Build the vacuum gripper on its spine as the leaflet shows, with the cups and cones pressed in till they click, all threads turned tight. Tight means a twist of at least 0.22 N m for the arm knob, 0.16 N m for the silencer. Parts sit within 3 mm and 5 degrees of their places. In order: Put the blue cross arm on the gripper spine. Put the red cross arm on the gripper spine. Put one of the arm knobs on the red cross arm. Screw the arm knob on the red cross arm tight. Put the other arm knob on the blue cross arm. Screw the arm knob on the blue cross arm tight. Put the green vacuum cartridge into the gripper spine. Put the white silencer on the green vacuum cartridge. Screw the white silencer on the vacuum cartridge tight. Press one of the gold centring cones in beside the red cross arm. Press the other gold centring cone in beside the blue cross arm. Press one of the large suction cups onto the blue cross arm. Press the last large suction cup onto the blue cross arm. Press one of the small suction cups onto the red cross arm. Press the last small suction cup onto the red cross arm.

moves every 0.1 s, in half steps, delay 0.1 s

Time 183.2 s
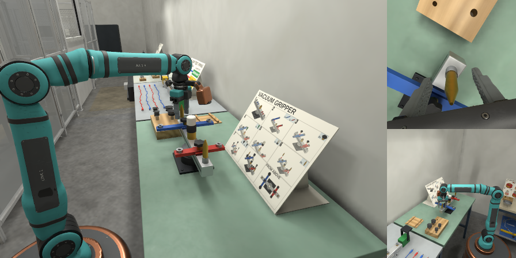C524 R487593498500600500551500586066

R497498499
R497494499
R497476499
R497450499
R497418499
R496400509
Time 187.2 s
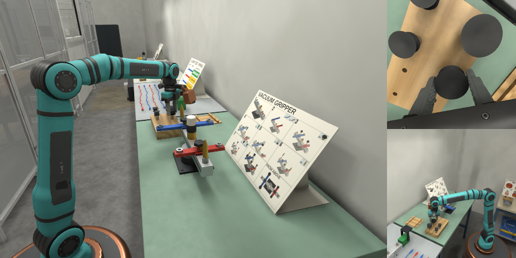C524 R470607546500600499551500586048

R520410472501492502500
R540404450501486502500
R560406428500480500500
R570416416500478500500
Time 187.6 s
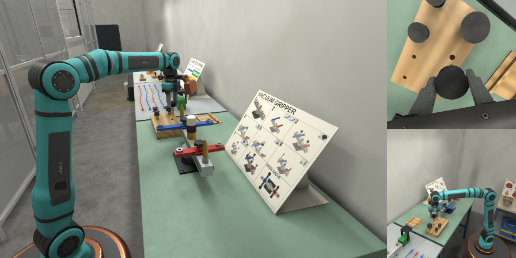C524 R473593542500600500548500588048

R576428407499474498500
R579438401500472500500
R582450398499470498500
R585458396500470500500
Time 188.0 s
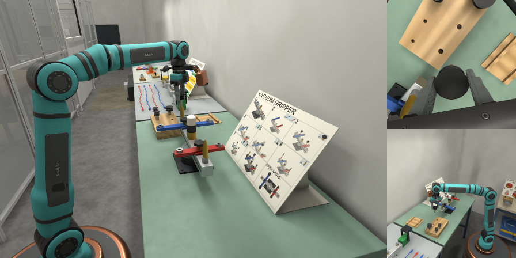C524 R485581528500600500535500594048

R586468394499470498500
R587478393499472498500
R588486392500472498500
R588496392500476498500
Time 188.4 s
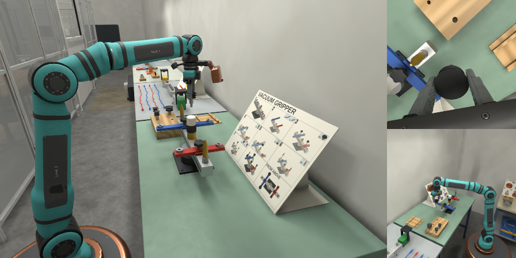C524 R500575510500600500518500598048

R582508397498478500500
R573520410498484500500
R552530436498488500500
R528536463
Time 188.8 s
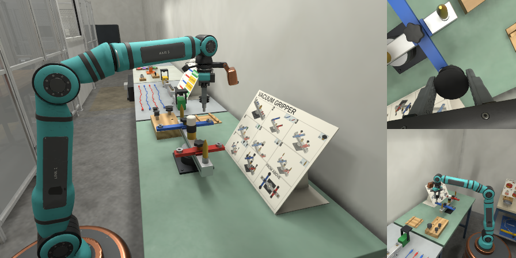C524 R514575493499600500505500600048

R510528486500498498500
hold
hold
hold
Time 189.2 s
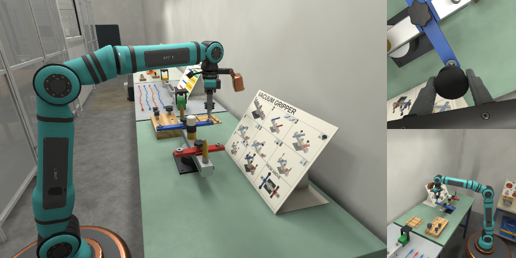C524 R518581488500600500502500600048

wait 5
R496498500
R496502500
R496506500
R496508500
R496510500
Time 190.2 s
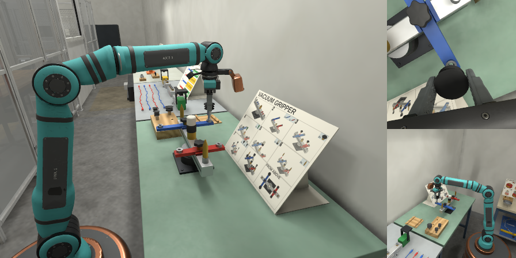C524 R518581488500600500502500600048

R496510500
R498512500
R498512500
R498514500
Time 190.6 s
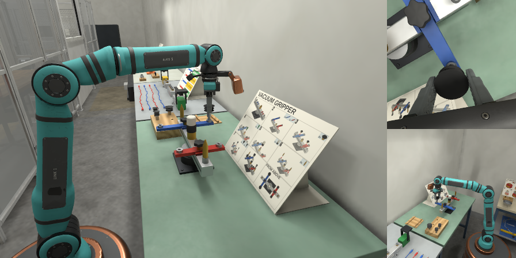C524 R518583488500600500502500600048

R498512500
R498512500
R498510500
R498510500
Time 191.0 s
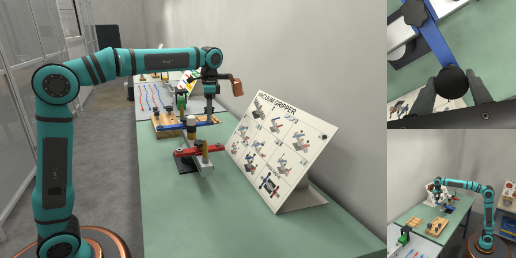C524 R518586488500600500502500600048

R498508500
R498512500
R498514500
R498516500
R498518500
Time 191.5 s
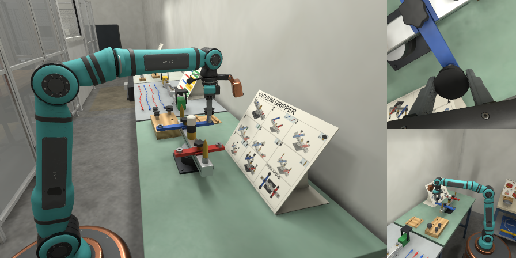C524 R518587488500600500502500600048

R498520500
R498498500500500500500
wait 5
R498494500
R498492500
hold
hold
R498496500
hold
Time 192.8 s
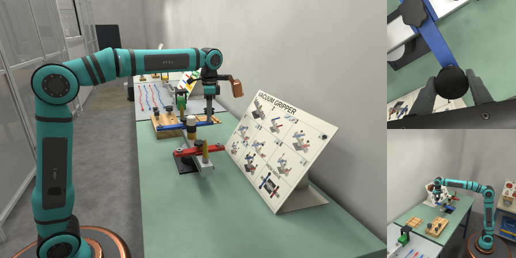C524 R518587488500600500502500600048

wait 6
R498498500500500500518
hold
hold
hold
hold
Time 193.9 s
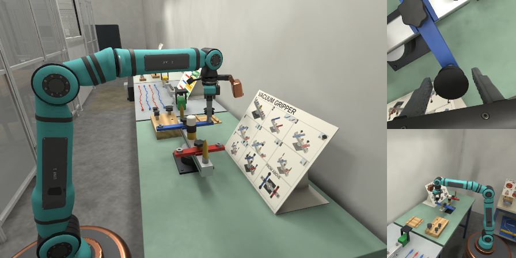C524 R518587488500600500502500600066

R498484498
R498466500
R488446512
R475436533
R453444561
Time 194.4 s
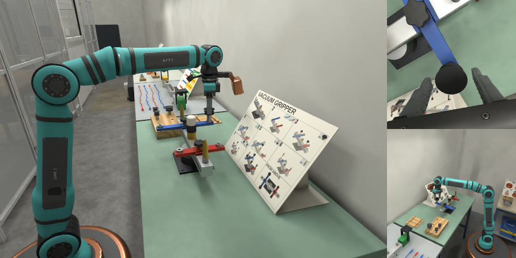C524 R518583489500600500502500600066

R436462587
R424480604
R418492610
R418496610
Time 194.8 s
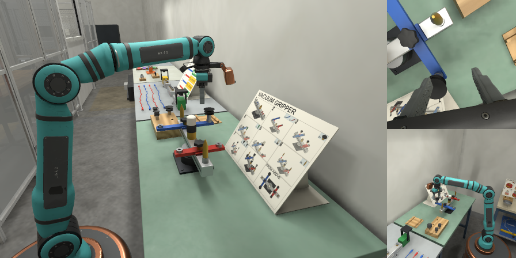C524 R509576501500600500502500600066

R416498610
R418502612
R418506612
R420514612
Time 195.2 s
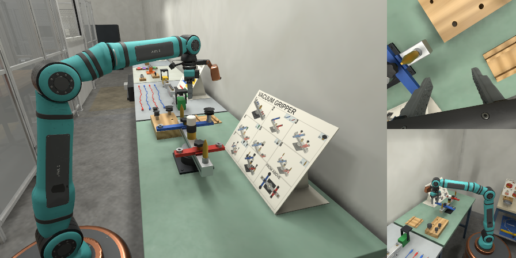C524 R495575520501600500502500600066

R420520610
R420528608
R422536604
R424548602
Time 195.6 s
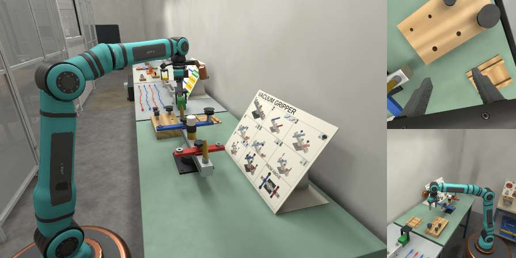C524 R482579539501600500502500600066

R428556598
R434566589
R444572575
R459572555
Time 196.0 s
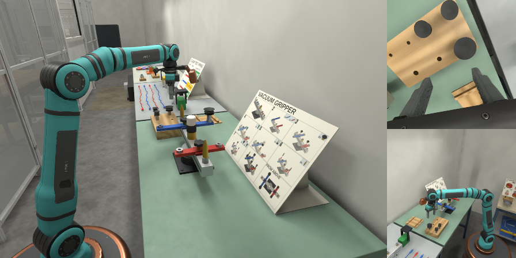C524 R469588556501600500502500600066

R477562528
R488540510
R498520500
hold
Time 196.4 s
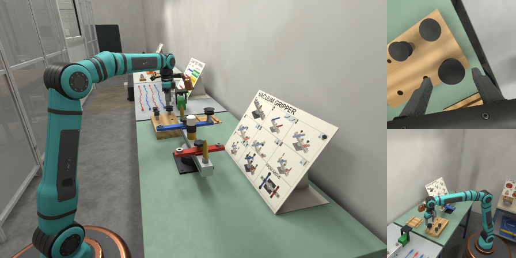C524 R464599564500600500502500600066

hold
R500498498
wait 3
R502496496
R502496494
hold
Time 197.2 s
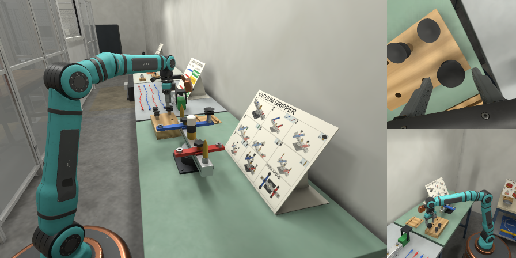C524 R464600564500600500502500600066

hold
hold
R500500498
R500514498
R500530498
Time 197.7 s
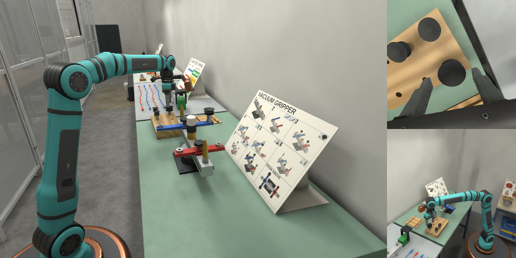C524 R464600563500600500502500600066

R500544498
R500544498
R500530498
hold
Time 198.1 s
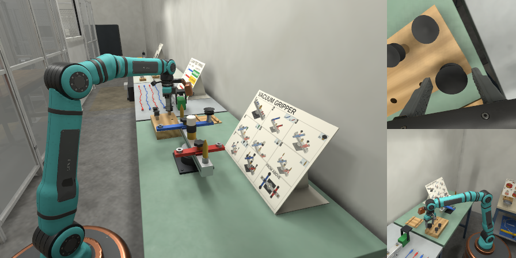C524 R464607564500600500502500600066

hold
hold
R500498498500500500460
R500498498500500500460
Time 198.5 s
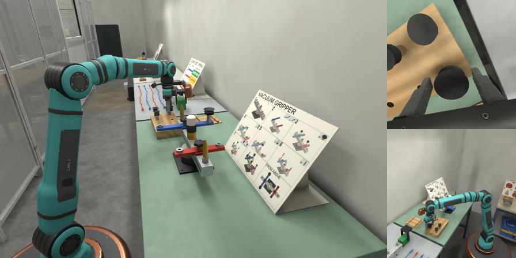C524 R464609564500600500502500600066

R500498498500500500460
R500498498500500500490
R500494498500500500490
R500482498500500500490
R500464496
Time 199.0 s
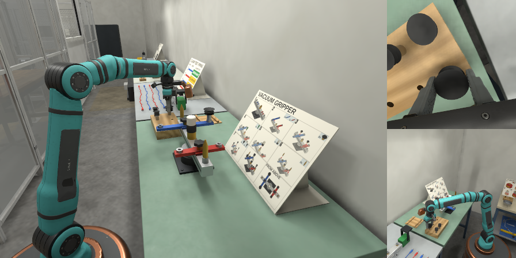C524 R464609564500600500502500600048

R500440492
R500422484
R499408460
R499402432
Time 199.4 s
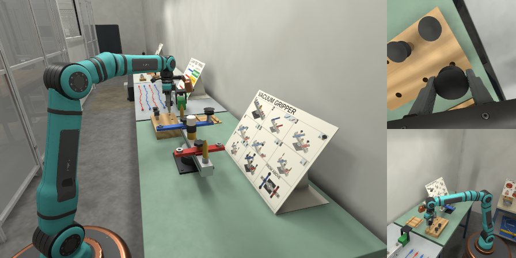C524 R464599563500600500502500600048

R500404404
R499412386
R499428376
R499438368
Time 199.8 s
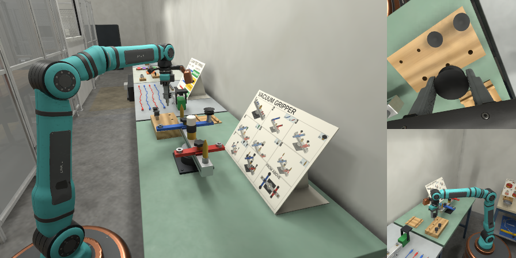C524 R464584547500600500502500600048

R499450364
R501458362
R501470360
R501480358
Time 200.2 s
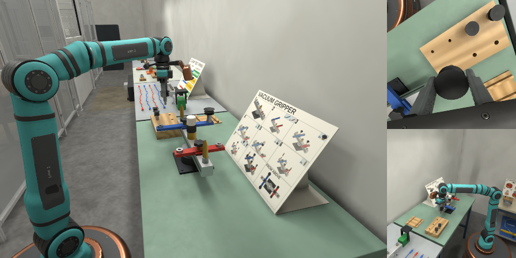C524 R464576525500600500502500600048

R501488356
R501494356
R499498356
R499502358
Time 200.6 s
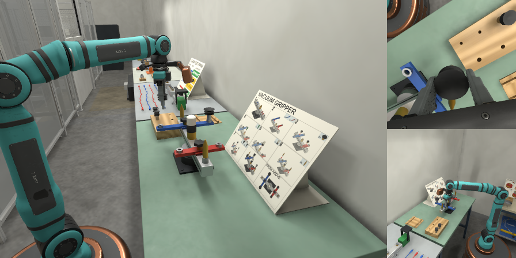C524 R465574501500600500502500600048

R499510364
R499518378
R500530412
R499534448
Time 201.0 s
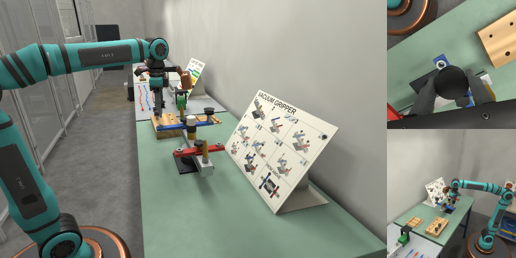C524 R465576478500600501502499600048

R500528480
hold
hold
hold
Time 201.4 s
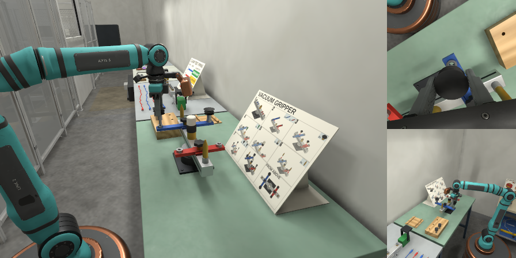C524 R465581474500600500502500600048

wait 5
R498500500
R496502500
R496506500
R496510500
R498512500
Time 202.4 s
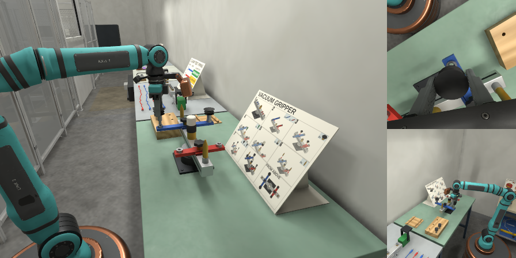C524 R465582474500600500502500600048

R498512500
R498512500
R498512498
R498512498
